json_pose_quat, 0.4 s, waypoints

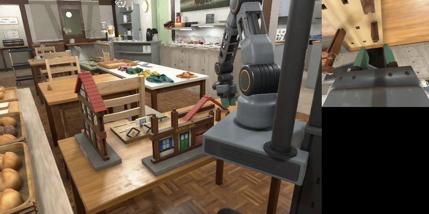R 255 -231 135, -24 9 -97, -33 -94 -1, 40. Base. Camera -157 840 521, 59 -74 -33, -79 -61 -4
{"arm": {"position": [0.255, -0.231, 0.135], "rotation": [0.026, -0.978, 0.165, 0.126], "gripper": 0.040}, "base": [0.000, 0.000, 0.000]}

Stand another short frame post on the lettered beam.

{"arm": {"position": [0.253, -0.232, 0.081], "rotation": [0.024, -0.977, 0.171, 0.127]}, "base": [0.000, 0.000, 0.001]}
